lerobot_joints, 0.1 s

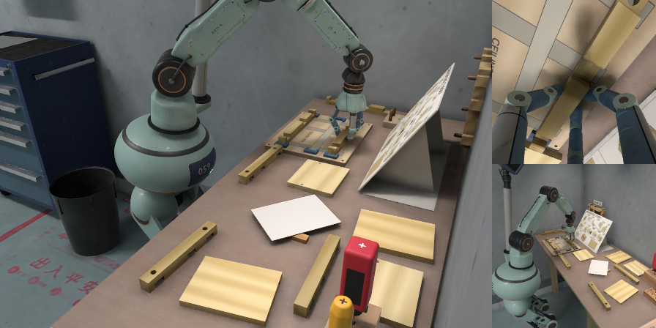R joints -29 34 94 -3 46 31, 437 266 38, -4 2 -100, 100 0 -4, 26, tips 0 -24 147, 15 12 145, -15 12 144. Torso joints 260. Base. Camera 769 -968 620, -44 76 -48, 87 49 -2
{"j1.pos": -29.3, "j2.pos": 33.8, "j3.pos": 94.4, "j4.pos": -3.2, "j5.pos": 46.0, "j6.pos": 31.1, "grip.pos": 18, "thumb_x.pos": 0.0, "thumb_y.pos": -24.3, "thumb_z.pos": 146.8, "index_x.pos": 14.7, "index_y.pos": 12.2, "index_z.pos": 144.5, "middle_x.pos": -14.6, "middle_y.pos": 12.2, "middle_z.pos": 144.5, "t1.pos": 260.2, "forward.pos": 0.0, "left.pos": 0.0, "turn_left.pos": 0.0}

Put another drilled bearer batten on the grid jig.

{"j1.pos": -29.0, "j2.pos": 34.1, "j3.pos": 93.5, "j4.pos": -2.0, "j5.pos": 47.3, "j6.pos": 30.0, "grip.pos": 19, "thumb_x.pos": 0.0, "thumb_y.pos": -26.3, "thumb_z.pos": 144.9, "index_x.pos": 21.7, "index_y.pos": 12.2, "index_z.pos": 144.5, "middle_x.pos": -21.6, "middle_y.pos": 12.2, "middle_z.pos": 144.4, "t1.pos": 260.2, "forward.pos": 0.0, "left.pos": 0.0, "turn_left.pos": 0.0}
